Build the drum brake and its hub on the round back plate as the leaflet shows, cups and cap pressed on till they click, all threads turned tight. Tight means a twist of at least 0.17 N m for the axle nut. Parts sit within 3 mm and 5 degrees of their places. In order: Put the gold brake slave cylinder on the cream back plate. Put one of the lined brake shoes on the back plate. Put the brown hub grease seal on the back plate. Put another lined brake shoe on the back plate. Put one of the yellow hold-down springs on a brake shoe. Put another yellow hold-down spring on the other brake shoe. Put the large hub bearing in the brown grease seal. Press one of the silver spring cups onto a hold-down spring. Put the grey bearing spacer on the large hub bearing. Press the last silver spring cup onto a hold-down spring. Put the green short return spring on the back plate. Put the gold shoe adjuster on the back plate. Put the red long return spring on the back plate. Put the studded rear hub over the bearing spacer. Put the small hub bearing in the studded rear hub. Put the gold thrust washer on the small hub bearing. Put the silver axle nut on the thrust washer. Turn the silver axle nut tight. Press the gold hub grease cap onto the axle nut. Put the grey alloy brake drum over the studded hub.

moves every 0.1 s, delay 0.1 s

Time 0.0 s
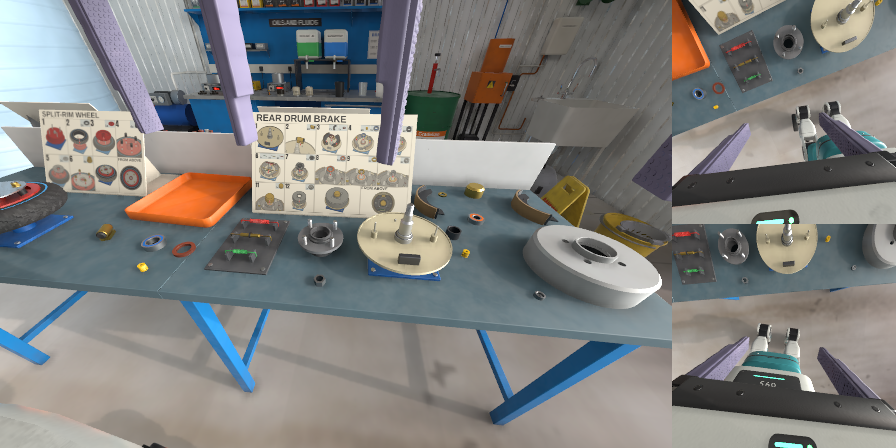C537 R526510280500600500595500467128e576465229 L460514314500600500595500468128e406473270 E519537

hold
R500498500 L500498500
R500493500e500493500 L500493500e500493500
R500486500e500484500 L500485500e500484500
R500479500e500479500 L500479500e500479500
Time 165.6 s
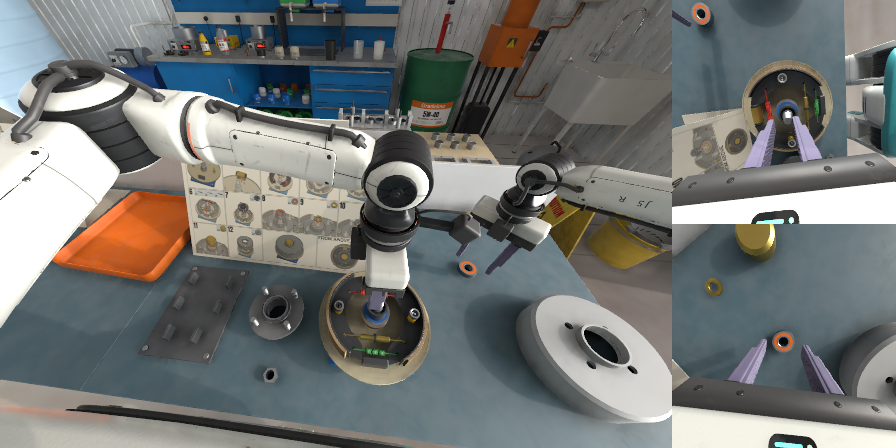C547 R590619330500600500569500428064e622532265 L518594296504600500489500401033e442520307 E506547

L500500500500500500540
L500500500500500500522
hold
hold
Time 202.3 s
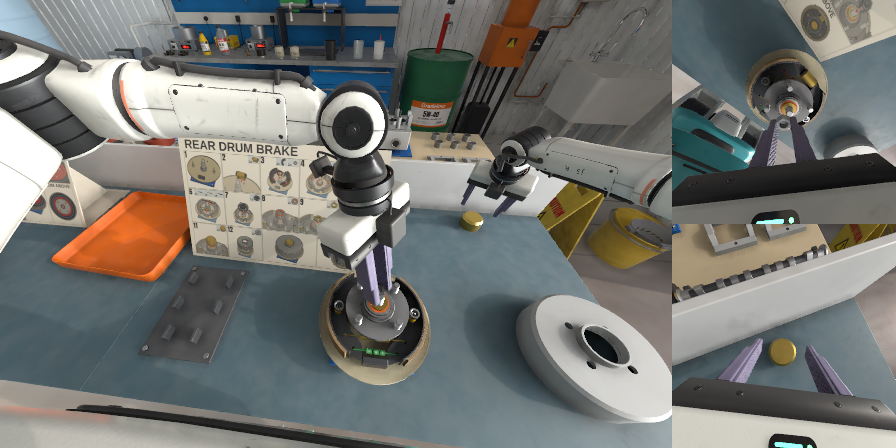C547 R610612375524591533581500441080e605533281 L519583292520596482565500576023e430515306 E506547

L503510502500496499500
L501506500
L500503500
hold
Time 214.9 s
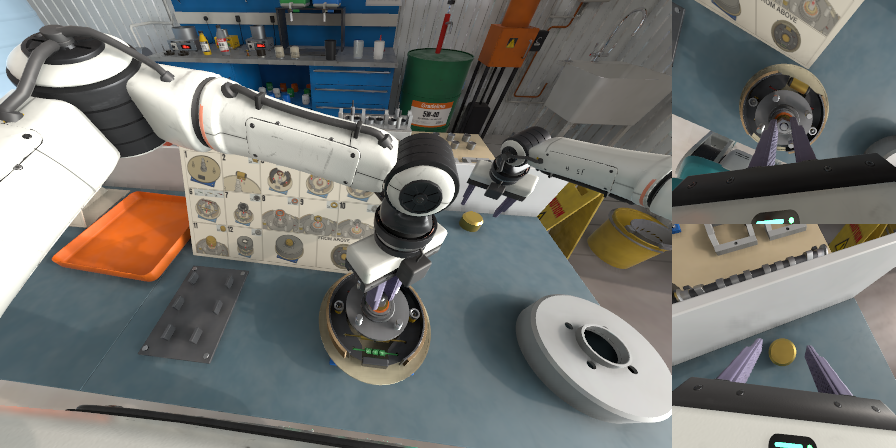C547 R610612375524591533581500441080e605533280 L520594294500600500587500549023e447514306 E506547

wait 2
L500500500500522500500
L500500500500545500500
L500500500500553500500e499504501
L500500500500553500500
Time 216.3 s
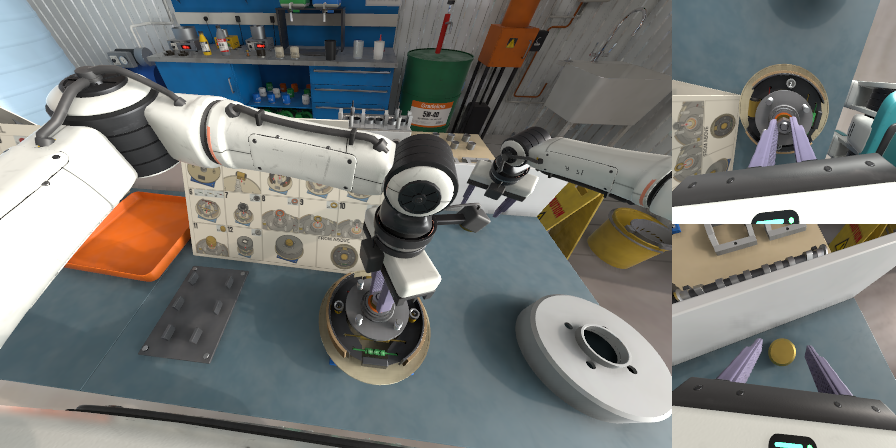C547 R610612375524591533581500441080e605533281 L521594293500600500514500401023e446521307 E506547

L499500501500553500500
L499500501500553500500
L499500501500553500500
L499500501500553500500
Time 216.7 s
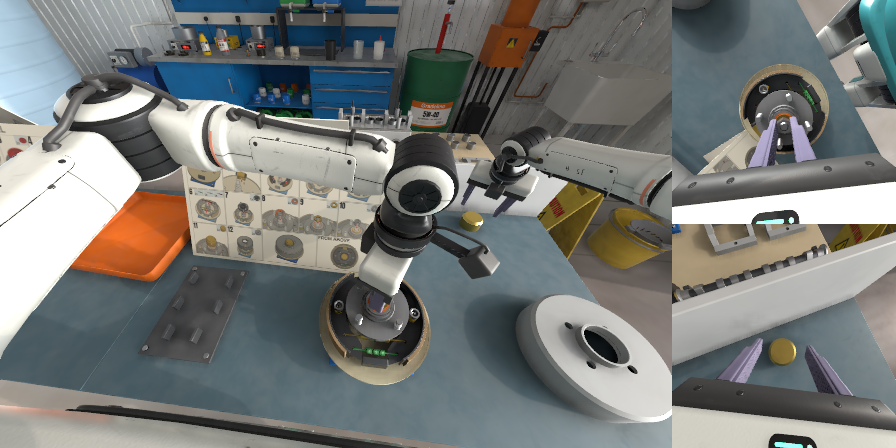C547 R610612375524591533581500442080e605533281 L521594293500600500438500422023e447523307 E506547

L499500501500553500500e501502500
L499500501500553500500
L500500501500553500500
L500500501500553500500
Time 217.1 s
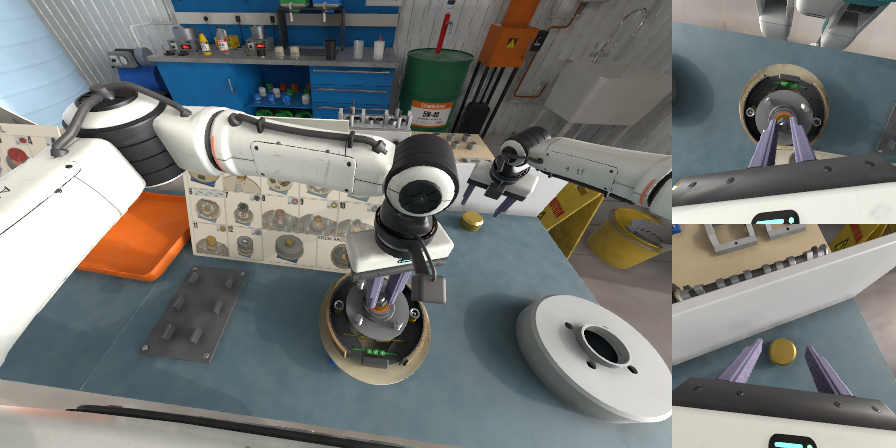C547 R610612375524591533581500442080e605533281 L520594293500600500400500491023e447525308 E506547

L500500501500553500500e500500500
L500500501500553500500
L500500501500553500500
L500500501500553500500
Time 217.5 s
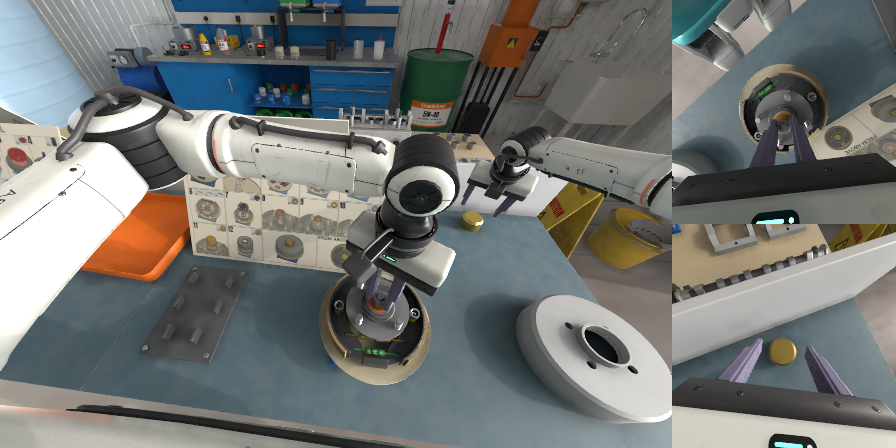C547 R610612375524591533581500441080e605533281 L520594293500600500424500566023e447526308 E506547

L500500501500553500500e500501500
L500500501500549500500
L500500501500530500500
L500500501500511500500
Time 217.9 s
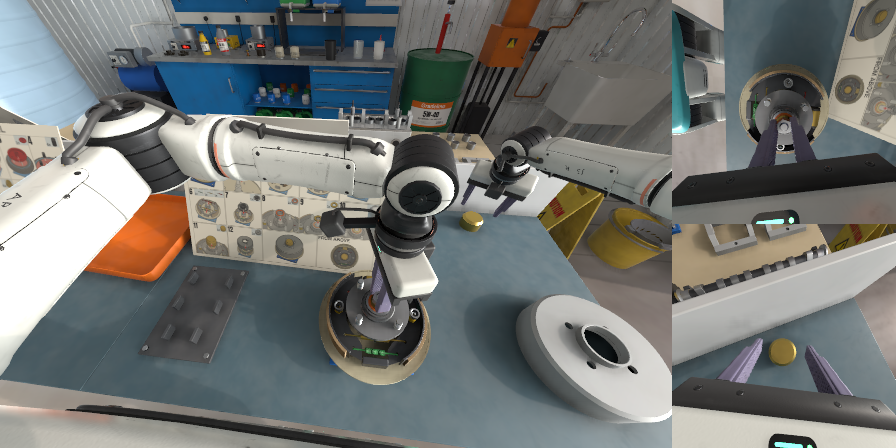C547 R610612375524591533581500441080e606533281 L520594294500600500493500600023e447527308 E506547

hold
hold
L500500501500499500513
hold
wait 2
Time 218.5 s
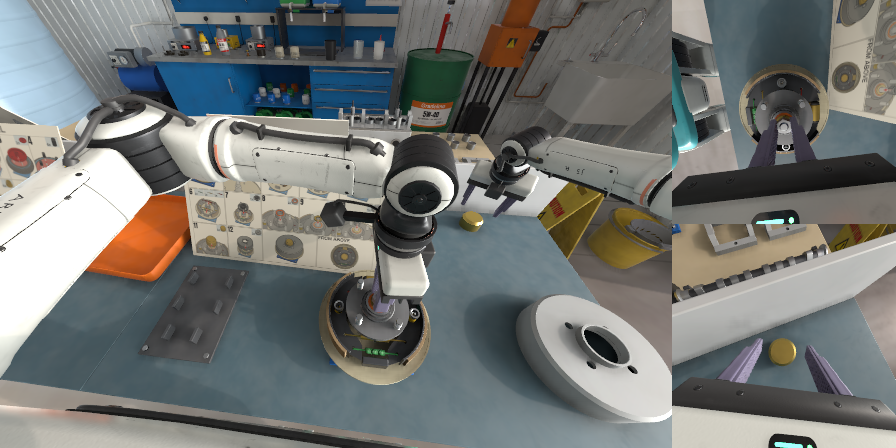C547 R610612375524591533581500441080e606533281 L520594294500600500502500600023e447527308 E506547

hold
L500500499500500500500
L500500499500496500500
L501500500500478500500
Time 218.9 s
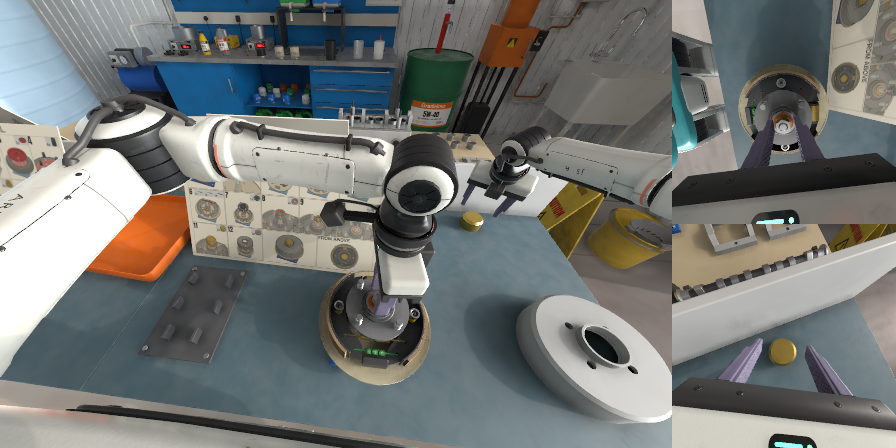C547 R610612375524591533581500441080e605533280 L520594294500600500502500600036e447527308 E506547

L501500500500458500500
L500500500500449500500e499496500
L499500500501447500500
L500500500501447500500
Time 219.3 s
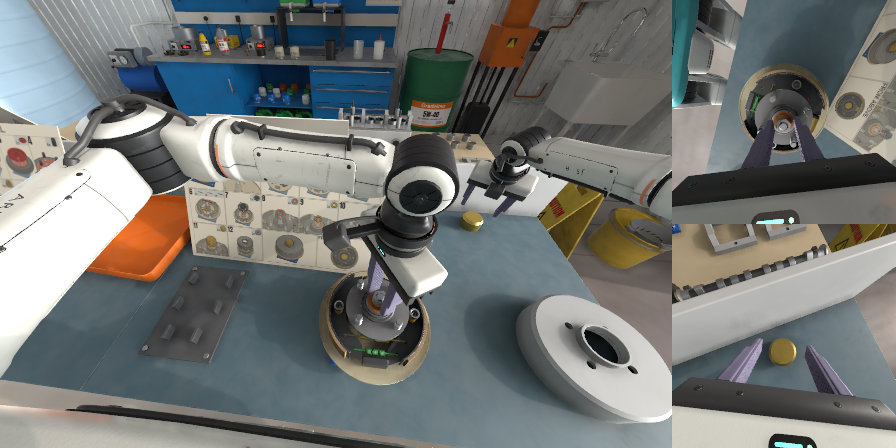C547 R610612375524591533581500441080e605533280 L520595294500600500451500587036e447527308 E506547

L500500499500447500500e502495499
L500500500500447500500
L500500500500447500500
L500499500500447500500
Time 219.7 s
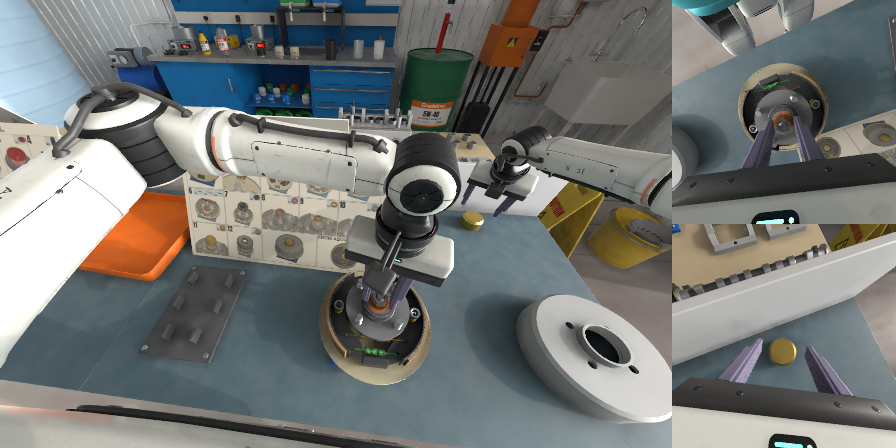C547 R610612375524591533581500441080e606532280 L520594294499600500403499525036e447524307 E506547

L500500500500447500500e499496500
L500500500500447500500
L500500500500447500500
L500501500500447500500e501493499
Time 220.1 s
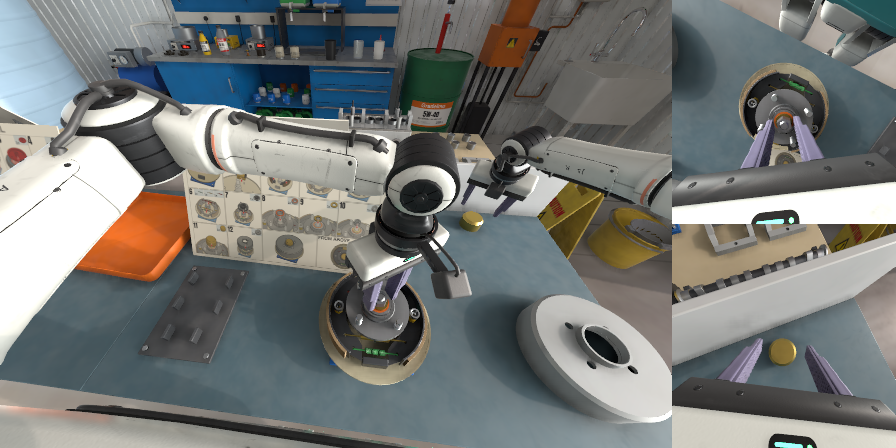C547 R610612375524591533581500441080e605533280 L521594294500600500415500447036e447524307 E506547

L500500500500448500500
L500499500500448500500
L499500500500447500500
L500500500500447500500
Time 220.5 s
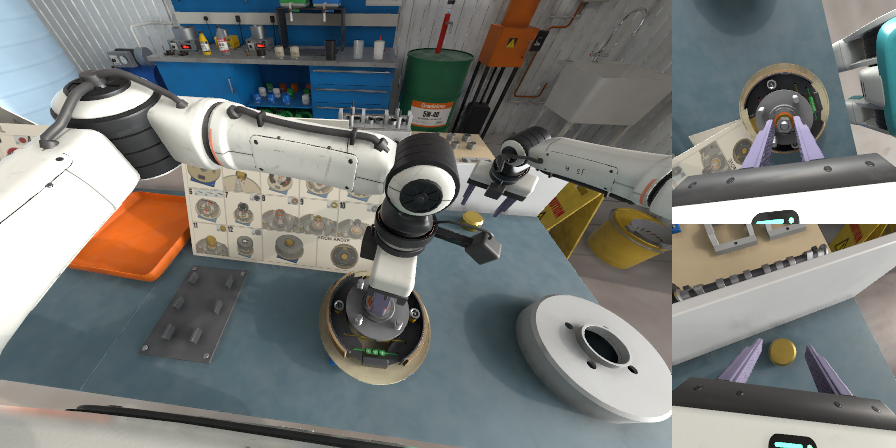C547 R610612375524591533581500441080e605533281 L521594294500600500479500402036e447521307 E506547

L500500500500447500500e501493499
L500500500500447500500
L500500499500447500500
L500500499500447500500e500495499
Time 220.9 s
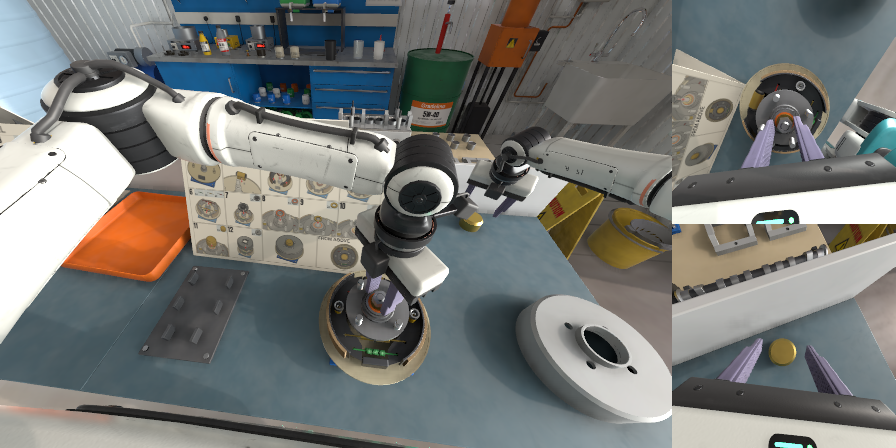C547 R610612375524591533581500441080e605533281 L520594294500600500556500417036e447519307 E506547

L500500500500447500500
L500500500500447500500e501491498
L500500500500447500500
L500500501500448500500
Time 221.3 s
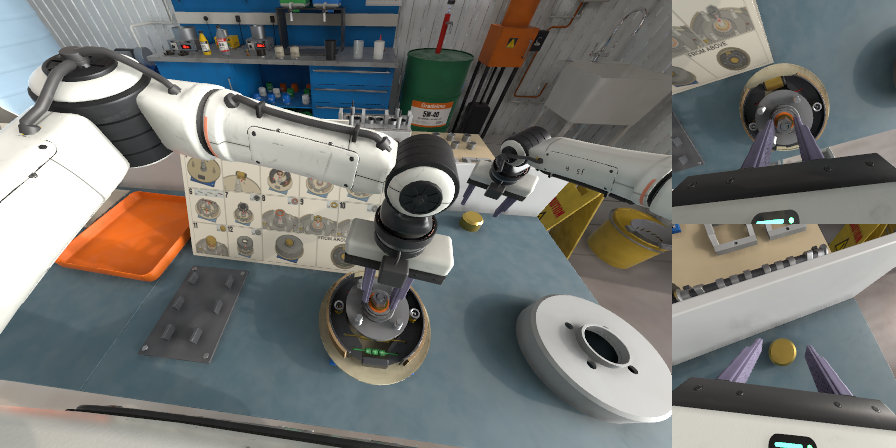C547 R610612375524591533581500442080e606533280 L520594293500600500599500483036e447516306 E506547

L500500500500451499500
L500500500500469499500
L500500500
hold
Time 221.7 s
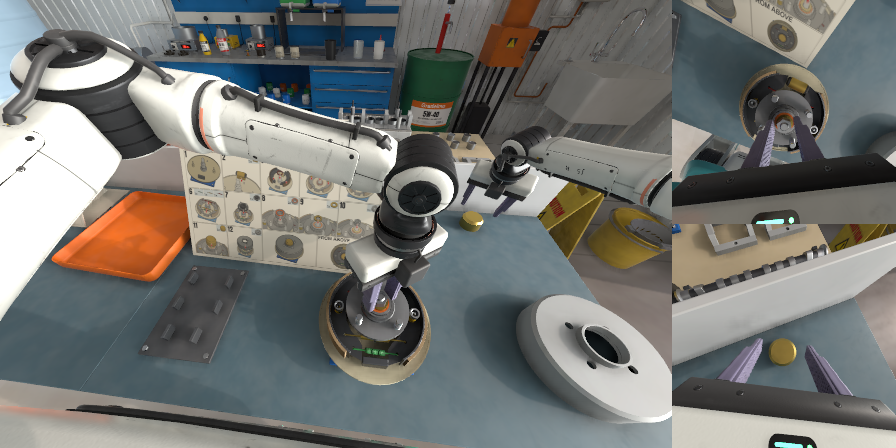C547 R610612375524591533581500442080e606533280 L520594294500600500588500547036e447514306 E506547

L500500500500500500464
hold
hold
hold
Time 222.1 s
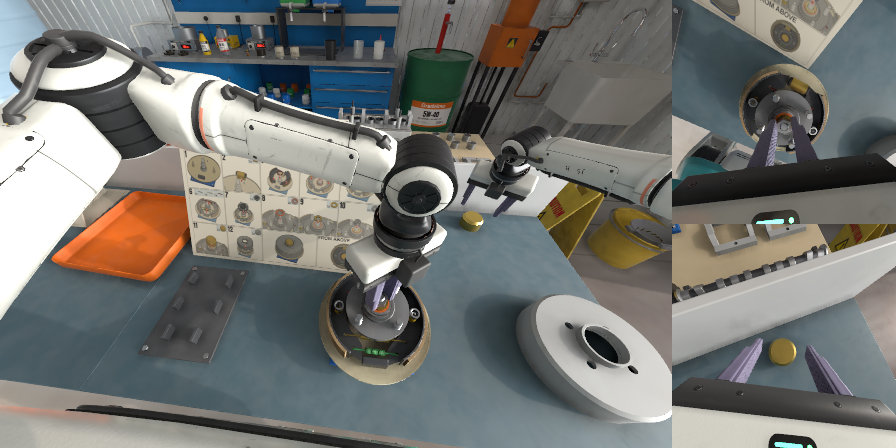C547 R610612375524591533581500441080e606533280 L520594294500600500587500549023e447514306 E506547

hold
hold
L500500500500523500500e501500500
L500500500500545501500
L500500500500552501500
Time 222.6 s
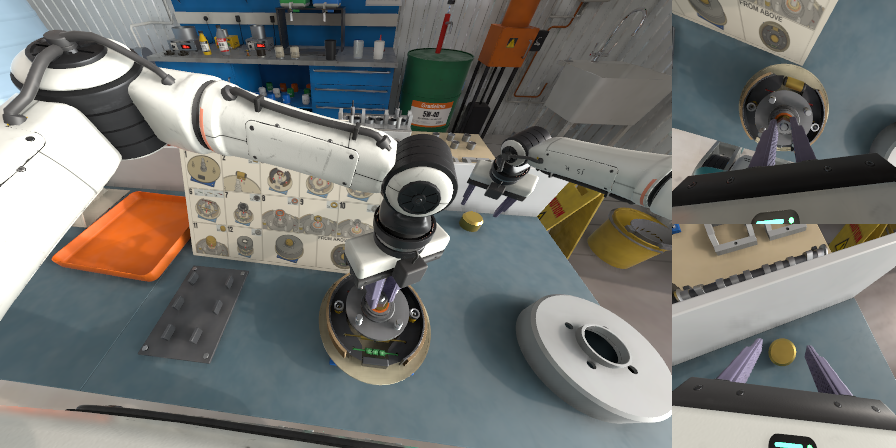C547 R610612375524591533581500441080e605533280 L520594294500600500596500526023e447515306 E506547

L500500500500553500500
L500500500500553500500e500505501
L499500500500553501500
L499500500501553500500
